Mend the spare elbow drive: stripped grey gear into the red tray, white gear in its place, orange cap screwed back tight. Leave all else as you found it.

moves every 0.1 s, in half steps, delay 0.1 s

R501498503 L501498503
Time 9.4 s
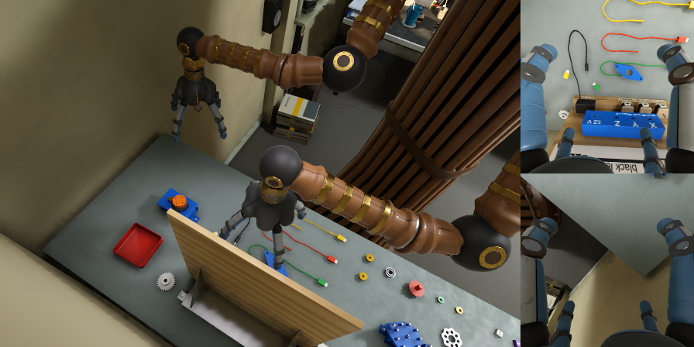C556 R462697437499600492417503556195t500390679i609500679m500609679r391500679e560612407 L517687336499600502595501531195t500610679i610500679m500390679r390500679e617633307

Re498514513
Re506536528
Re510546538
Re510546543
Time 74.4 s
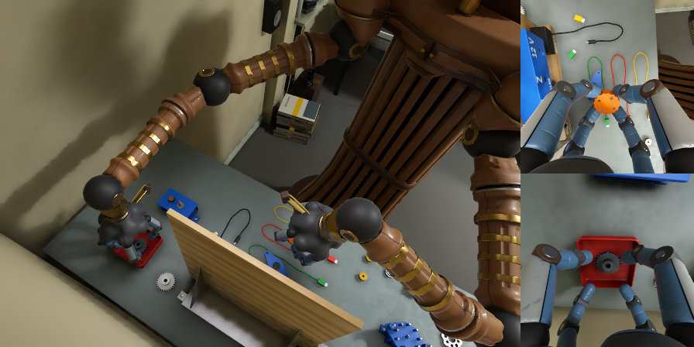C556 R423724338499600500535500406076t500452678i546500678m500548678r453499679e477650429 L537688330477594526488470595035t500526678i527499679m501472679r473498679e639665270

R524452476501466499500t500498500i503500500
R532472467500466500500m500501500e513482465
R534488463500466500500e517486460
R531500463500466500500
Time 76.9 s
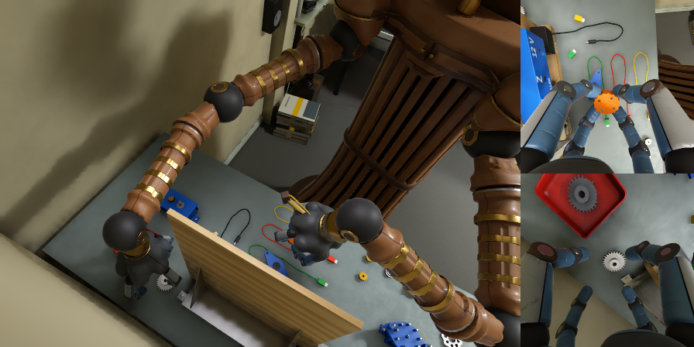C556 R443720313501600500590499457085t500448679i552500679m500552679r448500679e487646409 L537688329477594526488470595035t500526678i527499679m501472679r473498679e639665270

R514540494500502500500t500505499i493500499m500493499r507500499
R513544496499502501500t500500501i502500501m500502501r498500501
R510540499499502501500
R506534500
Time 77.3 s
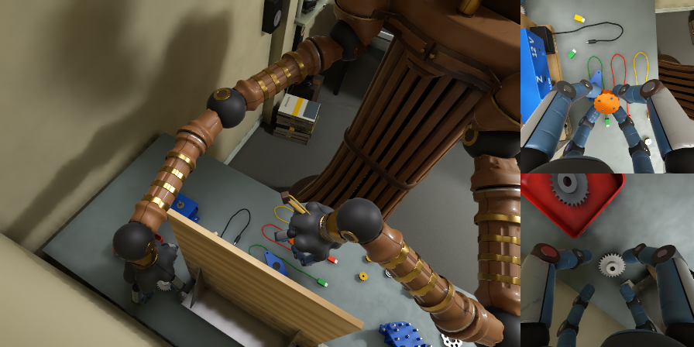C556 R446731311500600500589500455076t500452679i548500679m500548679r452500679e490650406 L537688329477594526488470595035t500526678i527499679m501472679r473498679e639665270

R504528501t500499500i501500500
R503522503
R501514504
hold
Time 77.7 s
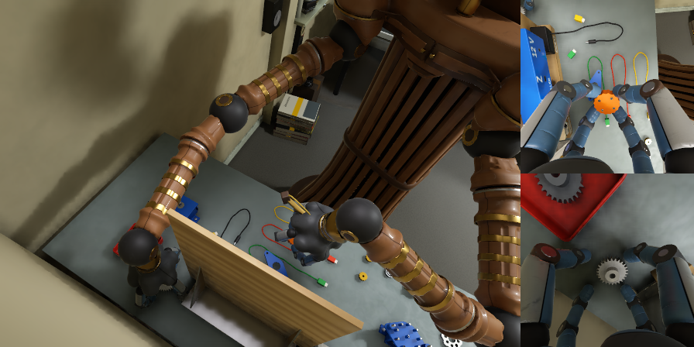C556 R446736311500600500589500455078t500451679i549500679m500549679r451500679e491653405 L537688329477594526488470595035t500526678i527499679m501472679r473498679e639665270

R501500504
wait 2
Rt500503500i498500500m500497500r503500500
Rt500506500i495500500m500495500r505500500
Rm500495500
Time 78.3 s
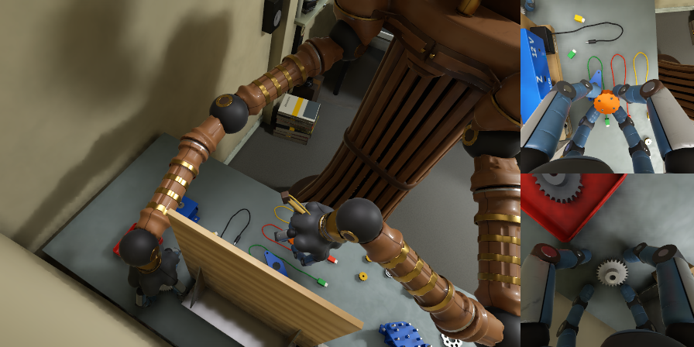C556 R446736311500600500589500455076t500452679i548500679m500548679r452500679e491653405 L537688329477594526488470595035t500526678i527499679m501472679r473498679e639665270

Rt500505500i495500500m500495500r505500500 Lt500486493m499522489r530499482
Rt500505500i495500500m500495500r505500500
Rt500505500i495500500m500495500r505500500
Rt500505500i495500500m500494500r505500500
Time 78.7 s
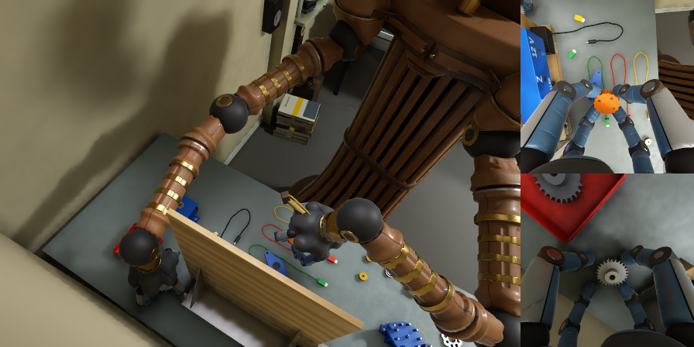C556 R446736311500600500589500455061t500460679i541500679m500541679r459500679e491653405 L537688329477594526488470595035t500526678i527499679m500472679r473497679e639665270

Rt500505500i495500500m500494500r505500500
Rt500505500i501500500m501500500r505500500
Rt500505500r505500500
Rt500500499r505500500
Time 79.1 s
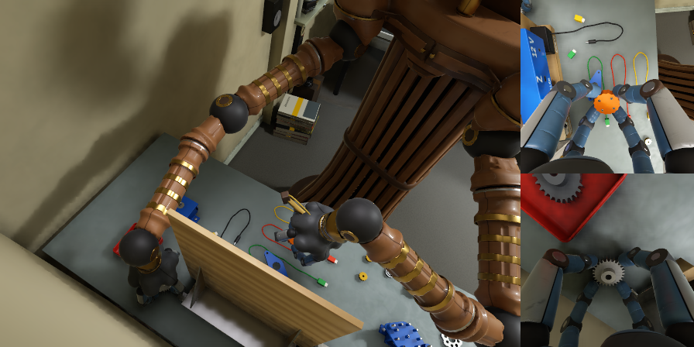C556 R446736311500600500589500455053t500465679i539500679m500538679r464500679e491653405 L537688329477594526488470595035t500526678i527499679m500472679r473497679e639665270

Rt500499500r505500500
Rr506500500
Rt500505498i494500498m499493497r505500497
Rt500510496i486500495m499486495r511500494
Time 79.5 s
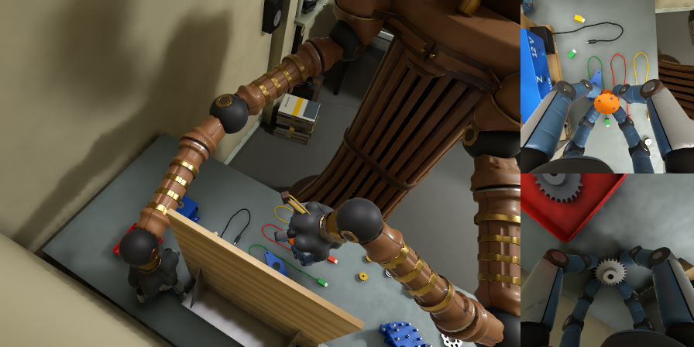C556 R446736311500600499589500455055t500465679i541500679m501539679r469500679e491653405 L537688329477594526488470595035t500526678i527499679m500472679r473497679e639665270

Rt500513494i481500492m500481492r516500491
Rt500511495i482500493m500483493
Rr514501494
Rt500505498i490500497m500492497r506500498
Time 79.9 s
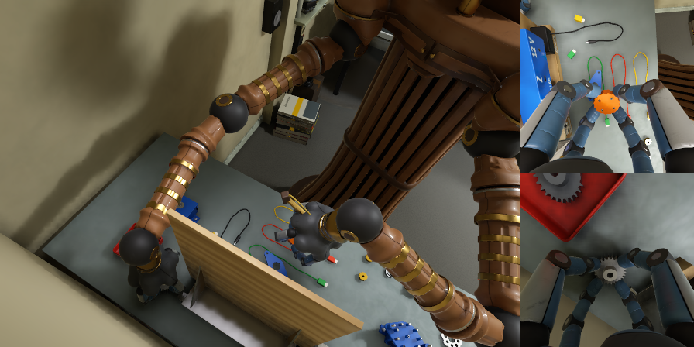C556 R446735311500600499589500455038t500474675i535500677m500531676r474499675e491653405 L538688329477594526488470595035t500526678i527499679m500472679r473497679e639665270

Rt500503499i490500497m501492497r507501497
Rt500504499i489500496m501491496r509501496
Rt500505498i488500495m501490495r510501495
Ri487500495m501489495
R501504504
R501498504
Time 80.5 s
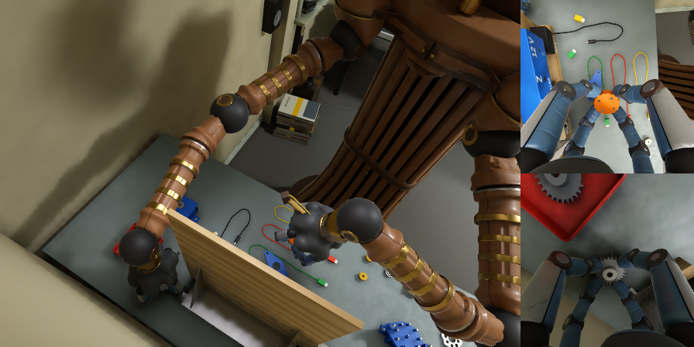C556 R446735311500600500589500455038t500474676i535500677m499531676r474499676e491653405 L538688329477594526488470595035t500526678i527499679m500472679r473497679e639665270

R501486504
R497468506
R493450510 L501498504
R485434521
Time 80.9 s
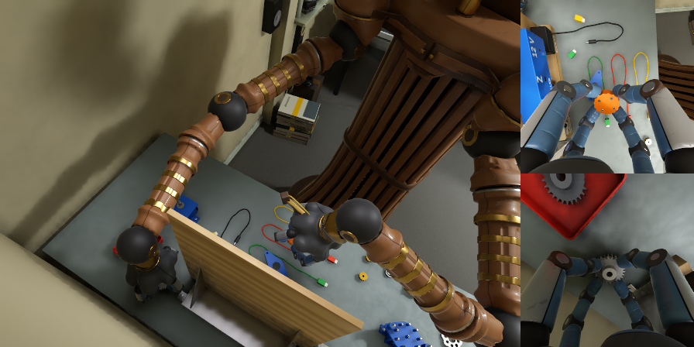C556 R445729311500600500589500455038t500474676i535500677m499531676r474499676e489651407 L537688329477594526488470595035t500526678i527499679m500472679r473497679e639665270

R475424534500502500500e480460514
R466424554501506499500
R469432568501510499500 Li470499482r530500482
R486450579500520500500
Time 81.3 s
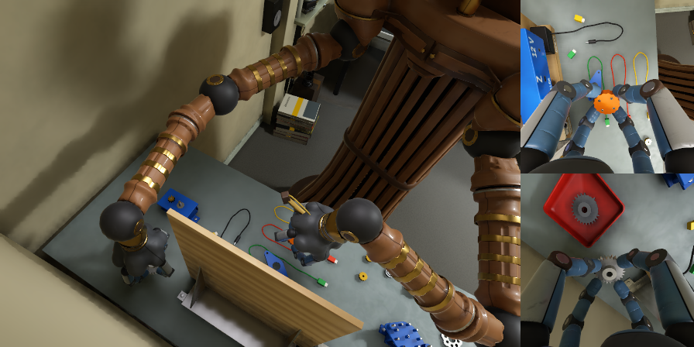C556 R439715320500600500588500452038t500473676i535500677m499531676r474499676e484644414 L537688329477594526488470595035t500526678i527499679m500472679r473497679e639665270

R504468581499532499500
R516484578500536497500e469506576
R519490572501536496500e478508565
R520492568501536499500
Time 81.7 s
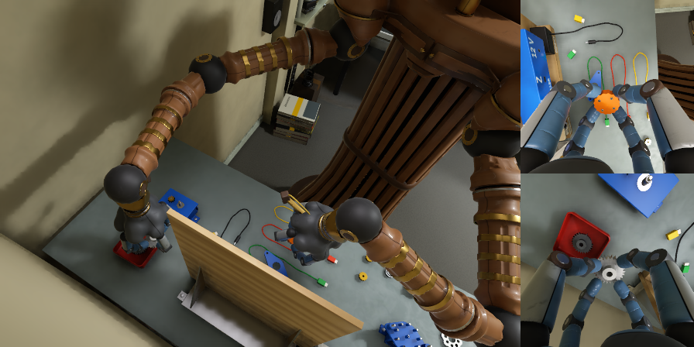C556 R440709336499600499575500433038t500473676i535500677m499531676r474499676e474644434 L537688330477594526488470595035t500526678i527499679m500472679r473498679e639666270

R521494564501536499500
R520494565501536496500
R520494568501536496500
R523496573501536499500e493514564
